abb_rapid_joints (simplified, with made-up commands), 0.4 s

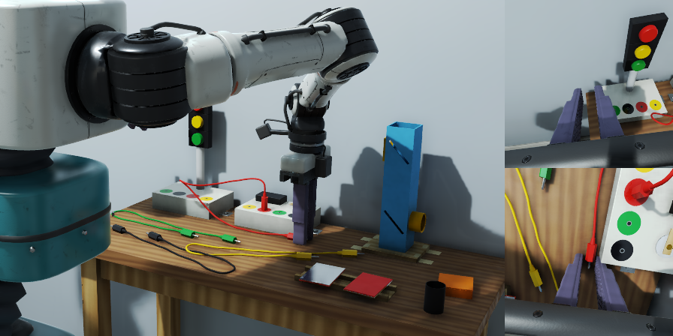R joints 98 26 -125 68 -70 64 -54, 566 -222 14, 0 0 -100, 100 -1 0, 20. L joints 115 41 -124 118 -136 59 -85, 588 169 185, 76 -3 -65, -4 -100 0, 20. Torso joints 308. Base. Camera -644 -724 493, 86 44 -26, 46 -89 2
T_ROB_R: MoveAbsJ [97.7,26.3,-125.2,68.4,-70.1,63.9,-54.1], v10, fine, tool0;
T_ROB_R: g_MoveTo 20.3;
T_ROB_L: MoveAbsJ [115.1,40.6,-123.7,118.1,-135.9,58.8,-85.4], v10, fine, tool0;
T_ROB_L: g_MoveTo 19.6;
Set_torso [308.1];
Set_base [0.0,0.0,0.0];

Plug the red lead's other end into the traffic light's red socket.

T_ROB_R: MoveAbsJ [97.5,26.3,-125.2,68.4,-70.2,63.8,-54.1], v10, fine, tool0;
T_ROB_R: g_MoveTo 0.3;
Set_base [-0.1,0.0,0.0];
